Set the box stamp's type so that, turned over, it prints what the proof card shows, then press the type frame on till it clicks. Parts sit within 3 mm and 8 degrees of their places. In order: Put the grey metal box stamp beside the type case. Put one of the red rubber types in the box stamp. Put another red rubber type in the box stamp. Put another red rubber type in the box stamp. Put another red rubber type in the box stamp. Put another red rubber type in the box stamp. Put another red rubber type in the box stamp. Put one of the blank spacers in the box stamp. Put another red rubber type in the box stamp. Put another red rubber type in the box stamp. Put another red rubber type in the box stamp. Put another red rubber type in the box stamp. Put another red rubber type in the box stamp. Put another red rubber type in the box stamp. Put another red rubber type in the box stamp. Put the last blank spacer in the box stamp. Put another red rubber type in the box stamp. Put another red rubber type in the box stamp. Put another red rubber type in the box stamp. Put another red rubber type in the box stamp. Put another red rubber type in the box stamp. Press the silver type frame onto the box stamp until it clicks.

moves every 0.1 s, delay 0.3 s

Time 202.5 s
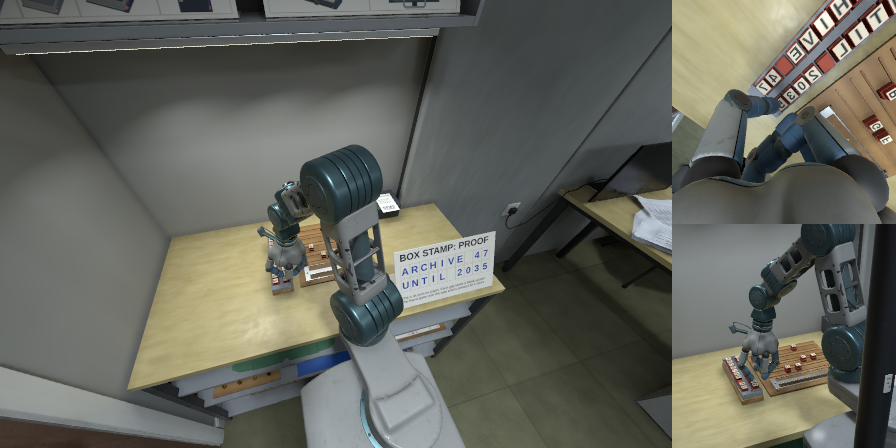C545 R464672363488599497596512526023t500479657i477500597m500521658r515500628e505557326

R530500511502500494500
R520500507501500496500
R509500504
R503500501
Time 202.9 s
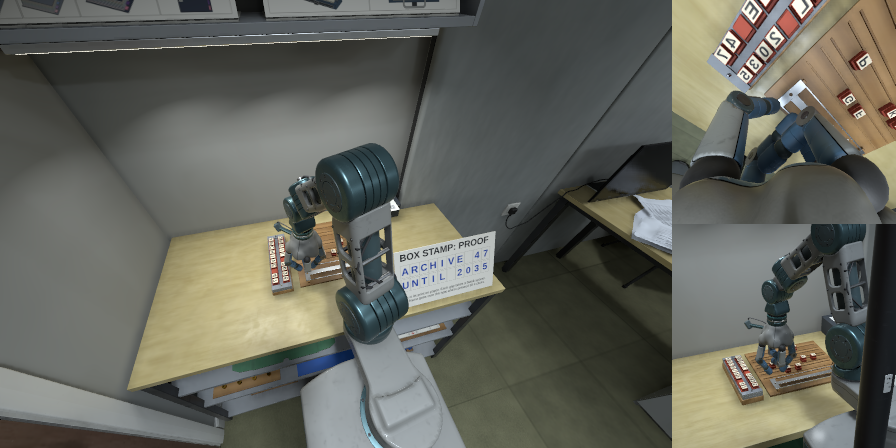C545 R479671368497600499596503526023t500480657i477500597m500522657r515500628e510556325

hold
hold
hold
Rt500486500i503500511m500507499r494500509
Rt500484501i505500514m500509501r488500512
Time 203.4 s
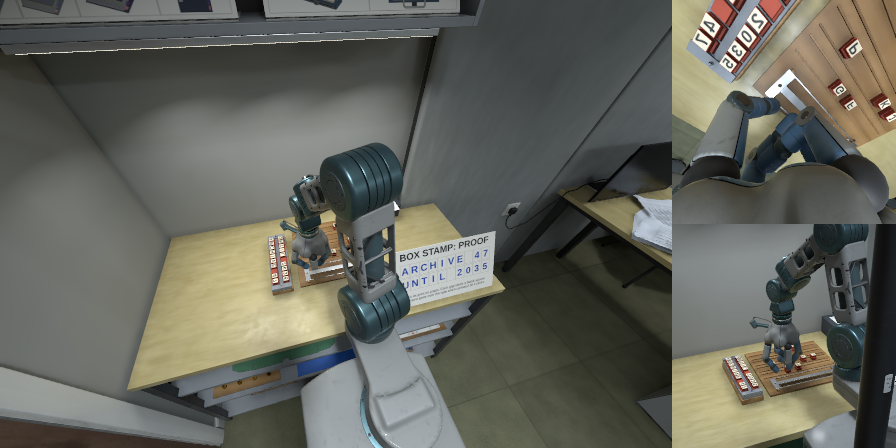C545 R483671370500600500596500527023t500480657i477500597m500522657r515500628e512556326

Rt500483501m500510501r488500512
Rt500480501i506500514m500512502r487500511
Rt500480500i506500513m500511501r486500510
Rt500481499i507500513m500511500r485500509
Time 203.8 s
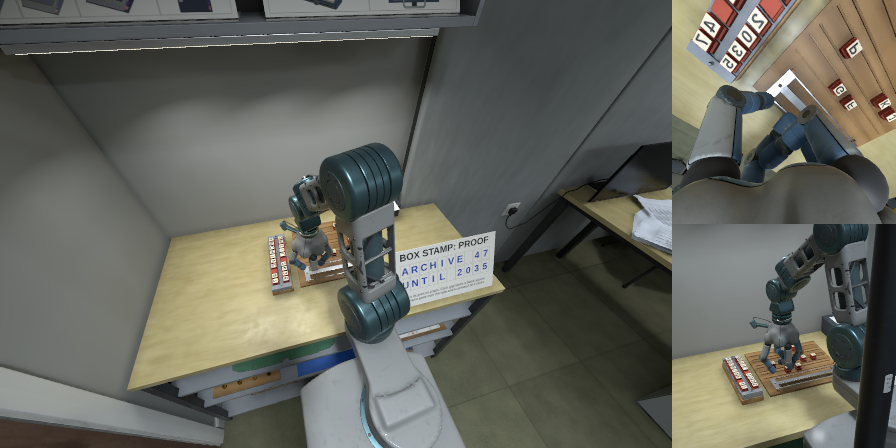C545 R483671370500600500596500527042t500467658i479500602m500528657r507500638e512556326

Ri508500513m500511500r485500508
Ri509500513m500512500r485500507
Ri509500512m500512500r486500506
Ri510500512m500512499r487500504
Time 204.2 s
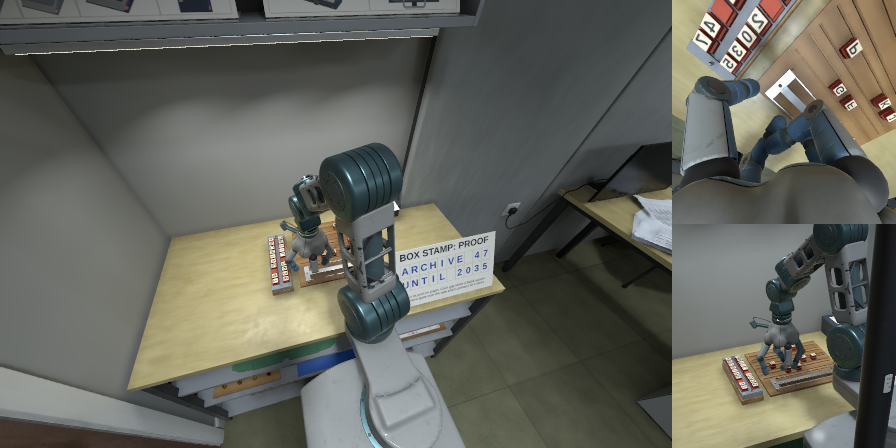C545 R483671370500600500596500527078t500443658i486500616m500541658r490500650e512556326

Ri511500511m500510499r488500502
Ri512500511r489500502
Ri512500510r488500501
R503500501500498500500t500499500i557500522m500503500r470500500
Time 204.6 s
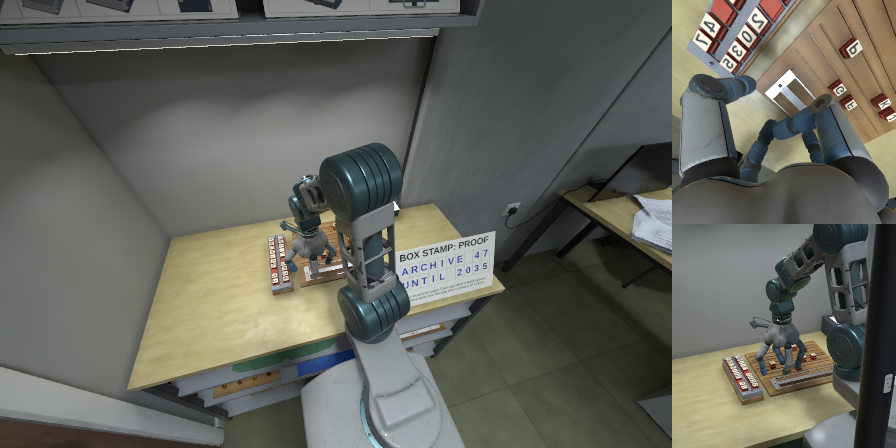C545 R483671370500600500596500527095t500440658i496500631m500555658r474500657e512556326

R507500503500493500500
R516500506500484500500i545500512
R526500510500473500500i521500502r492500499e521500506
R534501512500466500500
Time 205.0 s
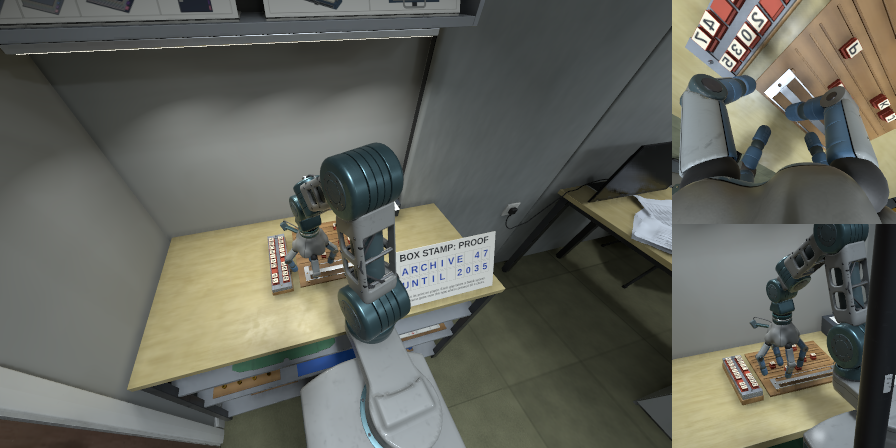C545 R484671370500600500596500529101t500440658i529500652m500560658r452500659e512556326

R538503514500462500500
R533507512500466500500
R525513509500475500500
R515515506500485500500
